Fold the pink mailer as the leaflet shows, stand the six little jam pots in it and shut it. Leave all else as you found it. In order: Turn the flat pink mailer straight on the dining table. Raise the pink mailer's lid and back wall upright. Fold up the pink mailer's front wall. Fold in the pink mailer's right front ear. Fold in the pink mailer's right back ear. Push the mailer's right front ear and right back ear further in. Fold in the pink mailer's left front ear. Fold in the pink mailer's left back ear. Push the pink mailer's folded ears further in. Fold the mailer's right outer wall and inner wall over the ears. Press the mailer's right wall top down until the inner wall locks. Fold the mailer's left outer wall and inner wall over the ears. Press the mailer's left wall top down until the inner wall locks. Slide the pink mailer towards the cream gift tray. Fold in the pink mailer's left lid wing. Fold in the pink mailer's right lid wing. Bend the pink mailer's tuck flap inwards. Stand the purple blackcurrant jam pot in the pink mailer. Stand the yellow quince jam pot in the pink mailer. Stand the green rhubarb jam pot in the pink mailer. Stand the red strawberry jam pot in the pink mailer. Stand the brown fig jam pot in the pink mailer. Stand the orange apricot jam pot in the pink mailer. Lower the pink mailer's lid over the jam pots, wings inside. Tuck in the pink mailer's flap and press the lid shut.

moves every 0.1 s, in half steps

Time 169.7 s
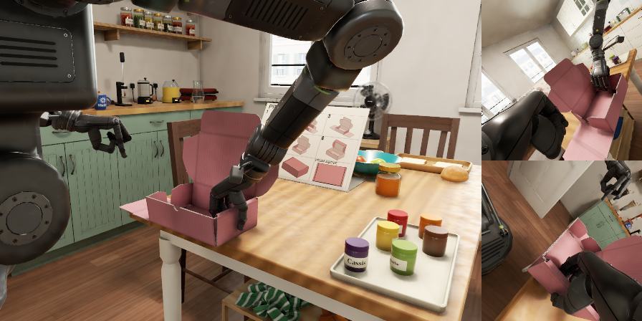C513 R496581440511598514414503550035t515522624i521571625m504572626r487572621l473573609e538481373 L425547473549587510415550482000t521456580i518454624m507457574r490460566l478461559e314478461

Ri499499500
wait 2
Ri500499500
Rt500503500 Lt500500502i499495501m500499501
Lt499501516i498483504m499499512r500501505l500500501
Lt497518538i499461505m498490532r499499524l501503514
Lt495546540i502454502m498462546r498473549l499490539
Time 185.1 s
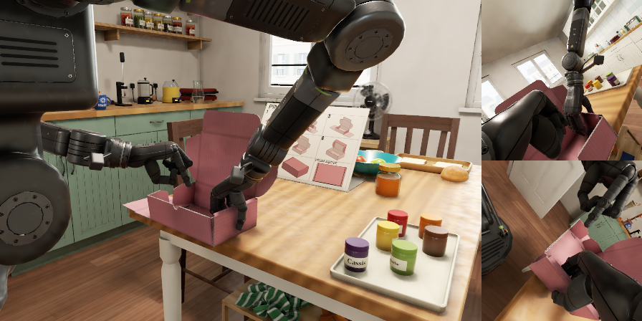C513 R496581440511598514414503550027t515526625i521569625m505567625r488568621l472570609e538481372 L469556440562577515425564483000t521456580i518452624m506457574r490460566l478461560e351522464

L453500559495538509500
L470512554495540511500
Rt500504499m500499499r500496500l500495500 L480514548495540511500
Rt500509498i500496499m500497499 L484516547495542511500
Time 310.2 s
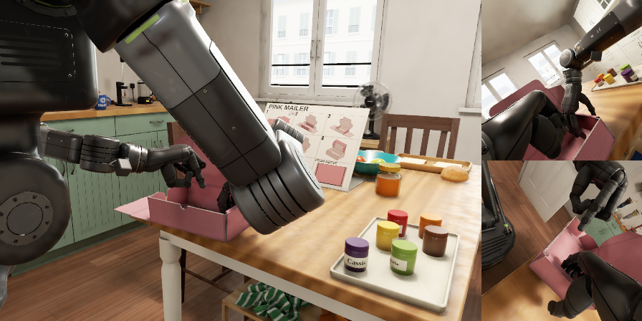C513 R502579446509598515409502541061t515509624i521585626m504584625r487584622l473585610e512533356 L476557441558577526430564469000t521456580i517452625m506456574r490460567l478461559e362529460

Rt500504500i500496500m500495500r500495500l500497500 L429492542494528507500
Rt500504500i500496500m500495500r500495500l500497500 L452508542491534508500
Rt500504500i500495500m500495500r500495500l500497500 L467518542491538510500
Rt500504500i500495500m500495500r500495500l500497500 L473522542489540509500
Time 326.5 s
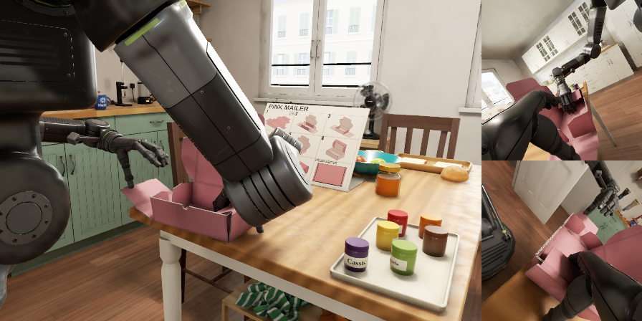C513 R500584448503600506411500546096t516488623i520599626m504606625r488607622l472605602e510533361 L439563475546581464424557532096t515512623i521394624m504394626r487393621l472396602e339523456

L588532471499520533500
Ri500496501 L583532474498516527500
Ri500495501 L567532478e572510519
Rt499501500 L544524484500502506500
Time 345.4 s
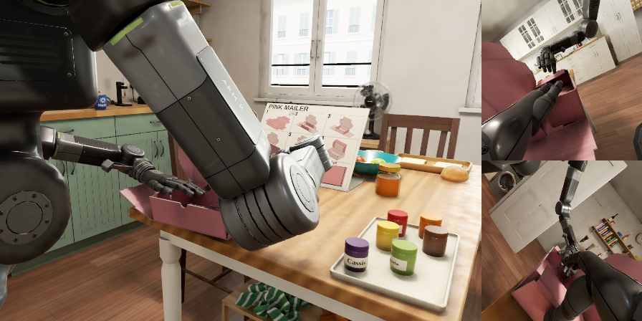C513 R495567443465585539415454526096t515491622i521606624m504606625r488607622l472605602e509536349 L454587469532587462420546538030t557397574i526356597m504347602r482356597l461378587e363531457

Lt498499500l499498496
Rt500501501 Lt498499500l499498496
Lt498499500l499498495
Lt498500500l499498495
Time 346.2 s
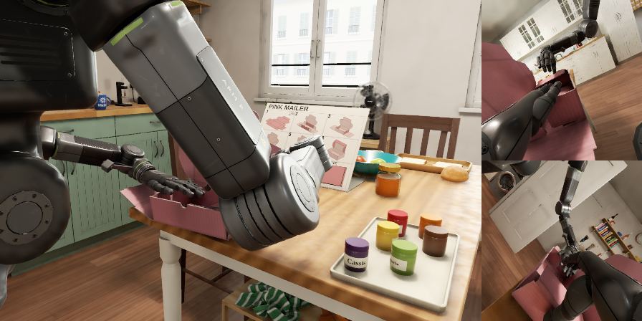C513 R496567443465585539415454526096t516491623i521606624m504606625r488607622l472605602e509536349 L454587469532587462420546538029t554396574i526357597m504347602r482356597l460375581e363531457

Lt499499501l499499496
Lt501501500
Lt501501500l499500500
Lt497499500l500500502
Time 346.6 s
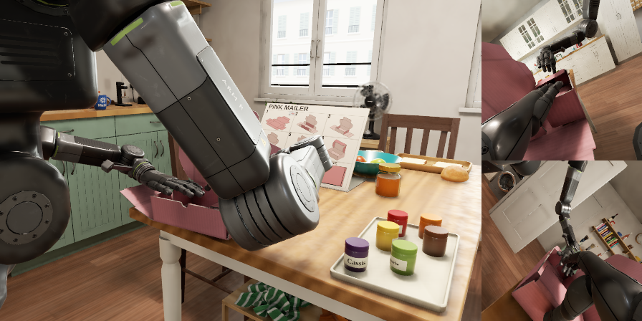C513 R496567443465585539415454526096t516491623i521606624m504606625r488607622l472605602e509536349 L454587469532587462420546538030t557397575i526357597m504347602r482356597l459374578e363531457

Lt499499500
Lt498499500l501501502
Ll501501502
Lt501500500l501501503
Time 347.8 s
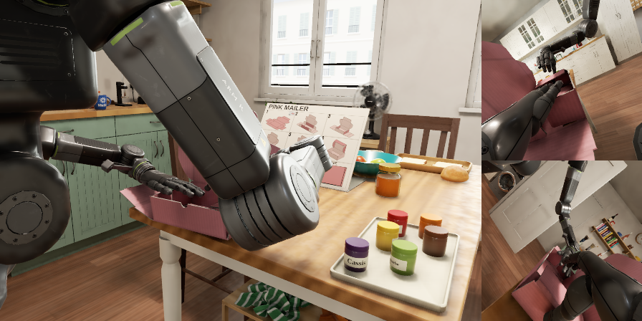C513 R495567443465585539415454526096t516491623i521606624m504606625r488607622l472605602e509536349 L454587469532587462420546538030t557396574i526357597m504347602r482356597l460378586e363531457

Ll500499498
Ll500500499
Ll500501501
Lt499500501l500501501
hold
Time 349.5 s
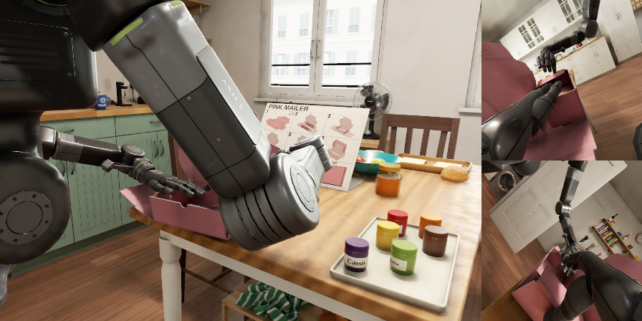C513 R496567443465585539415454526096t516491623i521606624m504606625r488607622l472605602e509536349 L454587469532587462420546538030t554396574i526357597m504347602r482356597l461379587e363531457

hold
Ll500499498
hold
Ll499498497
Ll499497496
Lt499500500l499497495
Ll499497495
Rt499501500 Lt499499501l499497495
Lt501500501l499497494
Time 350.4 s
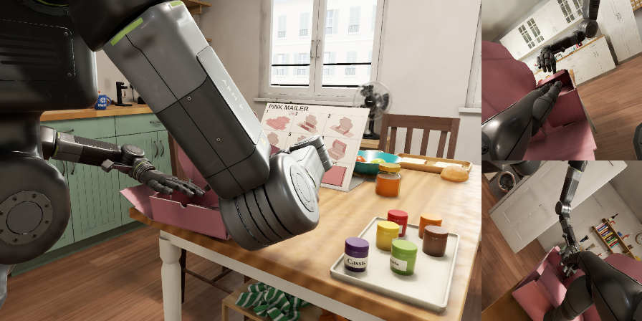C513 R496567443465585539415454526096t516491623i521606624m504606625r488607622l472605602e509536349 L454587469532587462420546538029t555396574i526357597m504347602r482356597l460379587e363531457

Lt499500501l499496493
Lt499500500l499496493
Ll499496492
Rt500506503i500495501m500498500r500498500l500499501 Ll499496492
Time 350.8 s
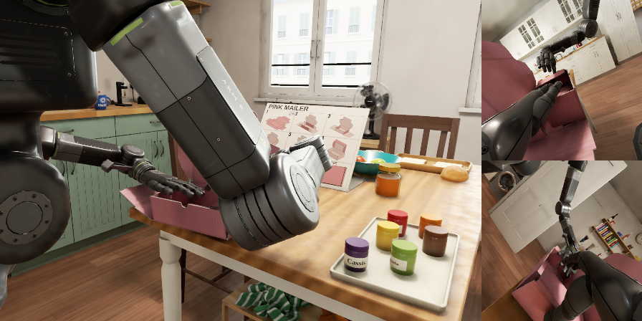C513 R495567443465585539415454526096t515491623i521606624m504606625r488607622l472605602e509536349 L454587469532587462420546538029t555396574i526357597m504347602r482356597l460375583e363531457

R502500499t500507502i500488501m500492500r500493500l500495503 Ll500497493
R507502498t500505501i500485501m500487500r500489500l500491505 Lt499500500l500497493
R509504496t500501500i500487500m500488500r500489500 Ll499497493
R509504496501500502500i500488500m500488500r500489500l501491504 Lt499499500l499497493
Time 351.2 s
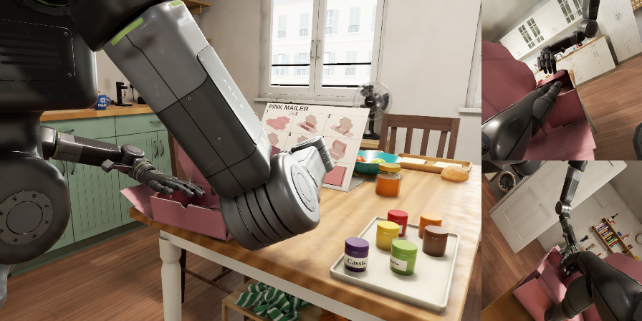C513 R497568443465585539415454526082t516495624i521589625m504593625r488596622l472597606e510535349 L454587469532587462420546538029t553396574i526357597m504347602r482356597l460372579e363531457

R509504496t499499500i500489500m500488500r500489500l501490503 Ll499498494
R511504497501500502500i500495500m500488500r500489500l500489502 Lt500500501l499498495
R511504497i500496500m500495500r500494500l500494500 Lt501501501l499499496
R511504497502502501500t500504501i500499500m500501500r500495500l500495500 Lt502501500l500499496
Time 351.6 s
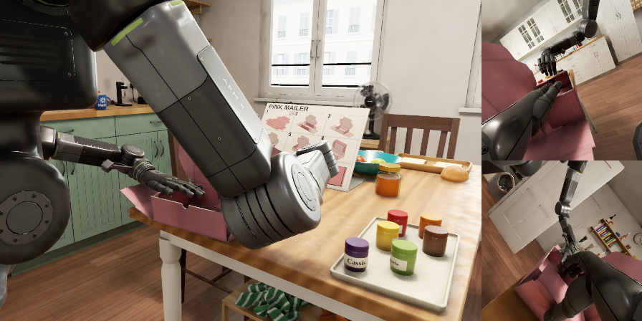C513 R499569442464584540416452526072t515493624i521580625m504580625r488583622l473584609e510535350 L454587469532587462420546538029t555396575i526357597m504347602r482356597l459371577e363531457

R511504499501502502500t500515502i500494499m500499499r500493500l500494500 Lt502501500l500499497
R509504496t500529502i499487498m500495499r500494500 Ll500500497
R507502498t501541497i499482496m500491498
Rm500493499
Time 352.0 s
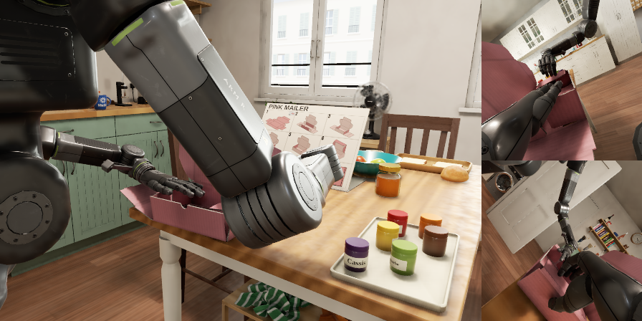C513 R501570442463584541417451526037t515519626i520567623m504576624r488576622l473578609e510535349 L454587469532587462420546538030t557397574i526357597m504347602r482356597l459371575e363531457

Rt500490499i501506502m500497501r500497500l500497500 Lt499500500l500502502
Rt499487499i501516503m500505502r500503500l500503500 Ll500503504
R498498499t499487499i501516503 Ll500503505
Rt499495498i500507500 Lt499499500l500502504
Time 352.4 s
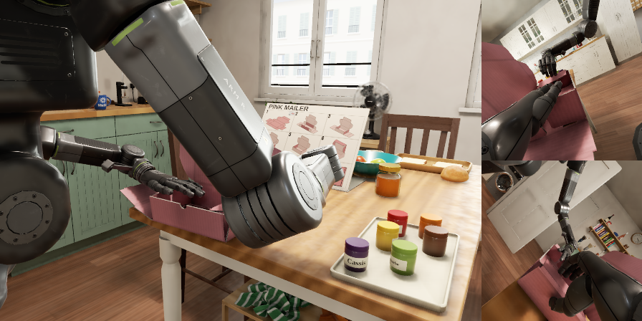C513 R501570442463584541417451526050t515513624i521579626m504577625r488578622l473580609e510535350 L454587469532587461420546538030t555396574i526357597m504347602r482356597l459374578e364531457

Ri500500499 Ll501501503
Rt499500499i500498499 Ll501501503
Rt499502500i500499500 Lt500501500l501501503
Lt501501501
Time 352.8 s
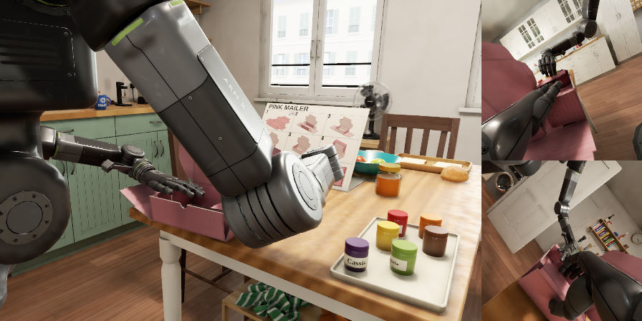C513 R501570442463584541417451526053t515511623i521579625m504578625r488579622l473581609e510535350 L454587469532587462420546538029t555396574i526357597m504347602r482356597l460375582e363531457

R498500506497500495500t500503501 Lt501501501l500502502
R495502517491502483500t500504501 Lt500500501l500501501
R492504527483506472500t500505501e505496518 Ll500501501
R488506528479508467500 Lt499500500l500499500
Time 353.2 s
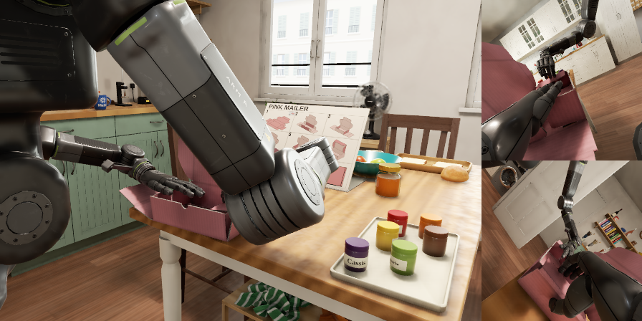C513 R500571444472589536413461530051t515513624i521579625m504578625r488579622l473581609e511534351 L454587469532587462420546538030t556396575i526357597m504347602r482356597l460377584e363531457

R487508521479508465500t499504500
R489512516479506465500 Ll500502502
R492520512480506467500t499503500 Ll500501501
R495526511483506472500 Lt499500500
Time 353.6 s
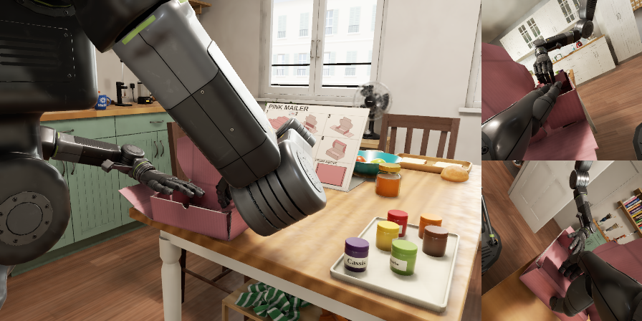C513 R499574448495597523409486538048t515515625i521579625m504578625r488579622l473581609e512533355 L454587469532587462420546538030t555396574i526357597m504347602r482356597l460377585e363531457

R498526508487506480500 Lt501500500l500501500
R499516502
Ri500499500 Ll500501501
R501500498501500498500t500502499 Ll500501501
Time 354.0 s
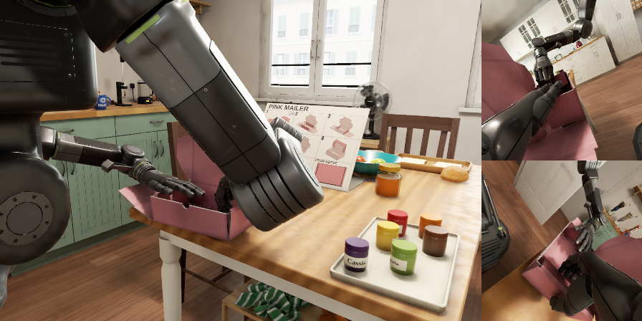C513 R499577448505598518409497541048t514516625i521579625m504578625r488579622l473581609e512532357 L454587469532587462420546538030t556396574i526357597m504347602r482356597l460378585e363532457

Lt499500500
Rt501501499 Ll500501502
Rt501501500 Lt499500500
hold
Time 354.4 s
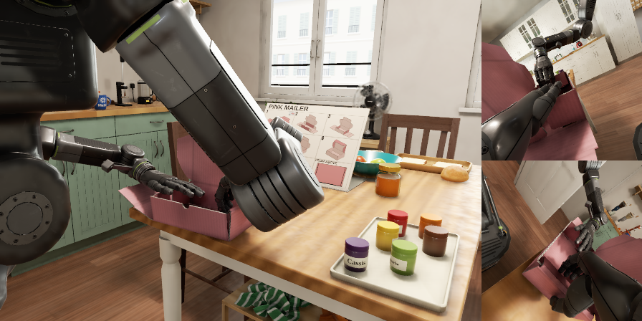C513 R500577448505598518409498541047t515516624i521578625m504578625r488579622l473581609e512532357 L454587469532587462420546538029t555396574i526357597m504347602r482356597l460379587e363531457

Rt501500500 Lt499500500l499499499
Lt501500500
R502500499499498498500i499500500 L497502497497500503500
R504500499497496497500 L497502495494498505500
R506500502495496494500t500499500 L496504493493498504500t499500500
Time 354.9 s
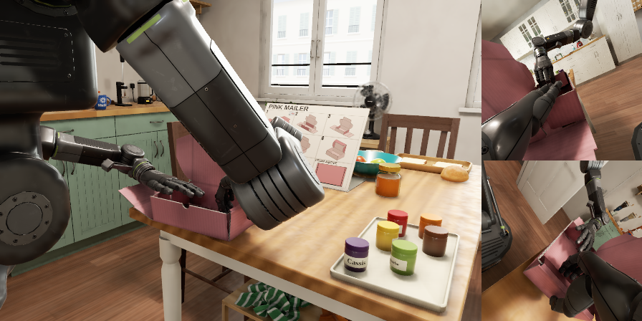C513 R500578448506598516408499539048t515516624i520579625m504578625r488579622l473581609e512532358 L454587468531587461419546537029t556396574i526357597m504347602r482356597l460378586e363531458

R506500502495496494500 L496504493493498504500l501500499
R504500501497498495500i500499500 L495504494493500504500
L497506495t499500501l500499499
Ri501498500 L499506496498500501500t498500501
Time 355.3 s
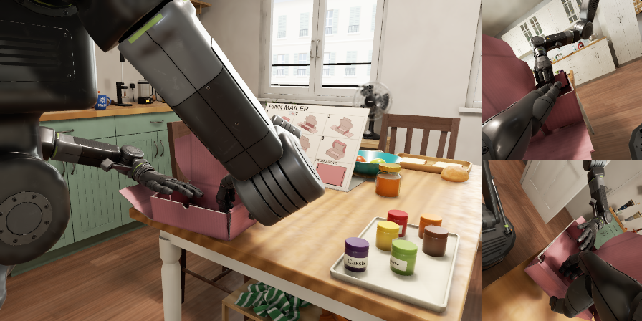C513 R501578448509598515408503538049t515515624i520579625m504578625r488579622l473581609e513531359 L454587468530586458419546536029t554396574i526357597m504347602r482356597l460376584e363532457

L499508498502498499500
L498510499
Ri500498500 Ll500500499
L499508498
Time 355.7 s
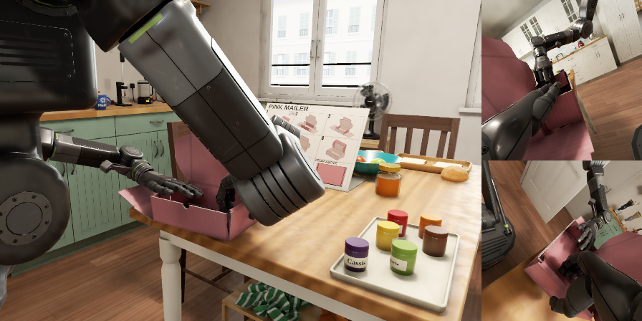C513 R501578448509598515408503538048t515515624i521579625m504578625r488579622l473581609e513531359 L454588468532586460419546536029t552395574i526357597m504347602r482356597l460377584e363532457

Ri500498500 Lt499500500l500501500
Ll500501501
R502500499t500504501i500499500m500495500r500495500l500496500 Lt499500500l500499500
R505502497t500505501i499500500l500495500
R507504498500502500500i499500500m500495500r500495500l500495500 Ll500501502
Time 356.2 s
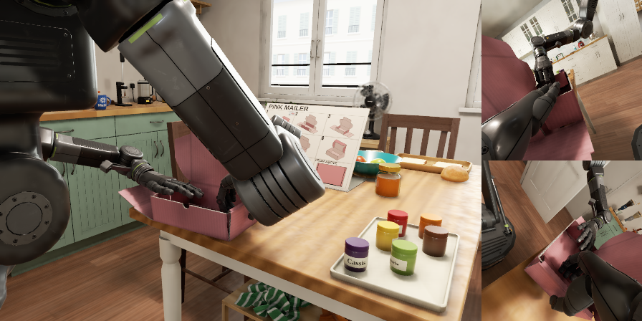C513 R501578448509598515408503538044t515518625i521579626m504575625r488575622l473578609e513531359 L454588468532586460419546536028t550395574i526357597m504347602r482356597l460375583e363532457

R507504498t500505500i500499500m500499500r500494500l500495500 Lt501500501l499501501
R507504498500502500500t500505500i501500500r500494500l500495500 Ll499501501
R507506496500502500500t499505500r500494500l500495500 Lt500500501l500501501
R507506496500504500500t499505500r500494500l500495500 Ll500501500
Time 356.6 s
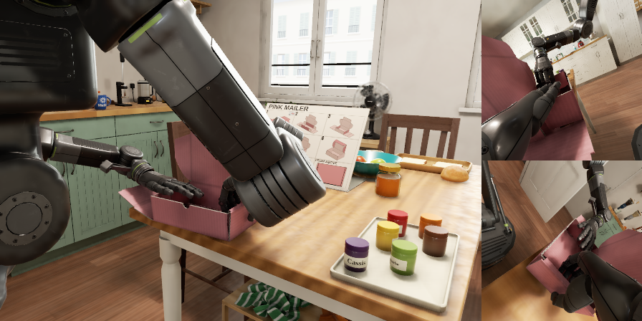C513 R502579448509598515408502540038t515524625i521579626m504574626r488568622l473572609e513531359 L454588468532586460419546536028t552395574i526357597m504347602r482356597l460377585e363532457

R507506496t500505500r500494500l500495500 Lt500501500l500501500
R507504498t500505500r500500499l500495500 Ll500501501
R505504497t500505500r500501499l500495500 Ll500500501
Rt500505500m500501500l500495500 Lt499500501
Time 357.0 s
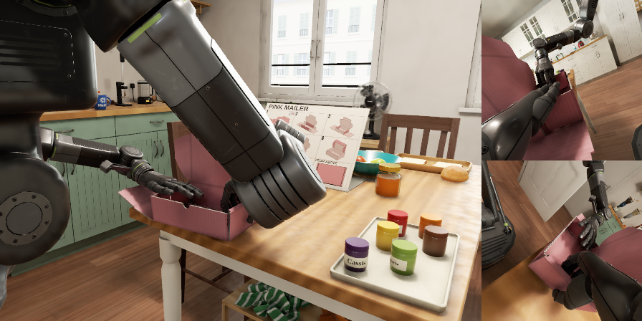C513 R503580447509598515409502541031t515530625i521579626m504574625r488567622l473565609e513531358 L454588468532586460419546536028t551395574i526357597m504347602r482356597l460377585e363532457

Rt500505500l500495500 Ll500501501
R500500500t500505500l500495500 Ll500501500
R502502501t500503500l500495500 Lt499499500l500501500
Rt500505498i499497500m500498500r500503500l500513500
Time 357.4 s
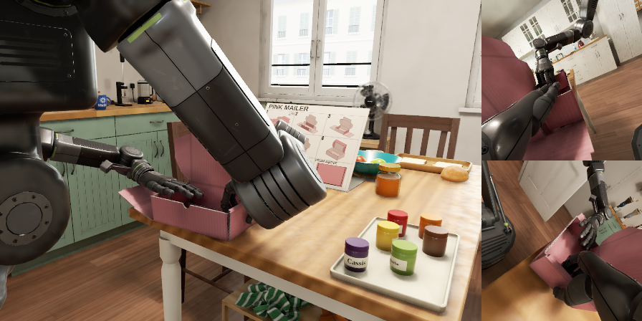C513 R503580447509598515409502541028t515534625i521579626m504575625r487568622l473559609e513532358 L454588468532586460419546536028t550394574i526357597m504347602r482356597l460378585e363532457

R500502500t501510496i499494499m500496499 Lt499500500
R500502500t501514495i500492499m500496499 Lt501501500l500499500
Ri500494499r500499500 Lt502502501
R498500499t501512496m500497499l500499500 Lt501501501l500500501
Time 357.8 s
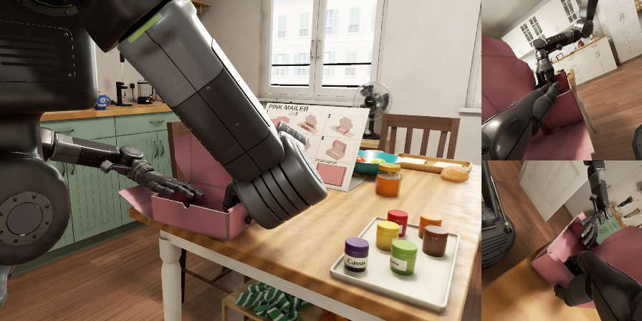C513 R504581447510598515409503541018t515539623i521573625m504571625r487571622l473573609e513532358 L454588468532586461419546536028t550395574i526357597m504347602r482356597l460377585e363532457

Ri500496500l500499500
Rm500498500r500498500 Ll499500500
Lt499500500
R495498503t501510497m500498500
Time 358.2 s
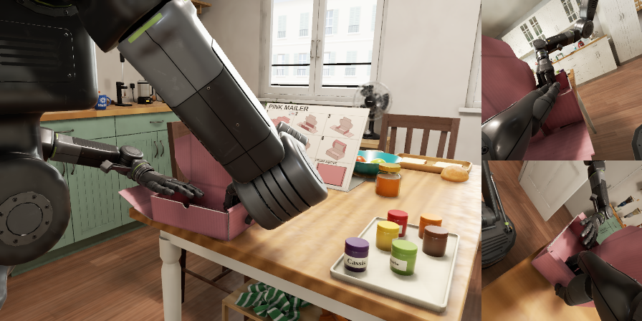C513 R504581447510598515409503541015t515540623i521571625m504569624r488568622l473572609e513532357 L454588468532586461419546536028t550395574i526357597m504347602r482356597l460377585e363532457

Rr500498500 Lt499499500
Ri500497499 L498506499500500500500l501500500
Ri500496499m500498500 L500506500502500501500
L499506502502500499500t501501500
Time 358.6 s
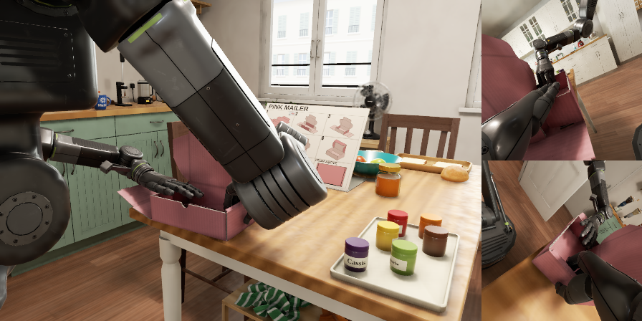C513 R504581447509598515409503541011t516543622i521570625m504568624r488566621l473572609e513532358 L454588468532587461419546536027t550394574i526357597m504347602r482356597l460377585e362532457

L501506502502500499500t500501500
Rr500499500 L501506502503500497500t503502501
Rm500498500 L502506501505500497500t504502501l500501500
L500506500t503501501
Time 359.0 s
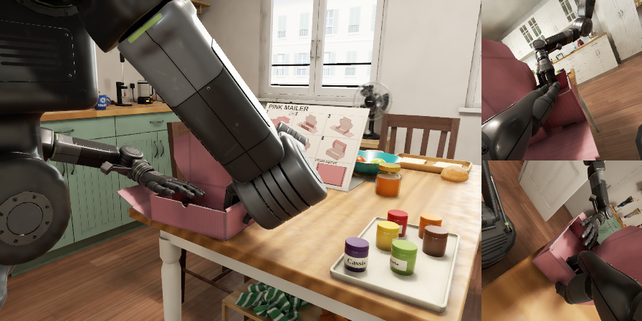C513 R504581447509598515409503541009t516544622i521569625m504567625r488566621l473572609e513532358 L455588469534587464420547537028t551395574i526357597m504347602r482356597l461377585e363532456

Rm500498499 L499506502504502499500t501501501l500501500
Rt500507498 L499506502505502497500
L501506502505500497500l499500499
Ri500498500 L500506500505500497500t500500501l499499499
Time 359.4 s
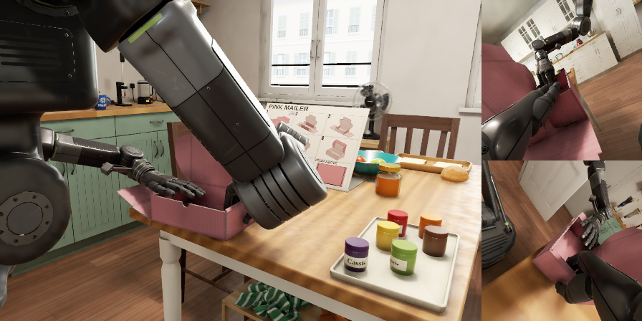C513 R504581447509598515409503541008t515544623i521568624m504566624r488565621l473572609e513532358 L455588470535587466421547539028t551395574i526357597m504347602r482356597l460378585e363532457

Ri500497500r500499500 L500506500505500497500l499500500
L500506500l500498498
Rm500498499r500498500 L500506500502500499500t500501500l500499499
Rt501507498 Lt500501500
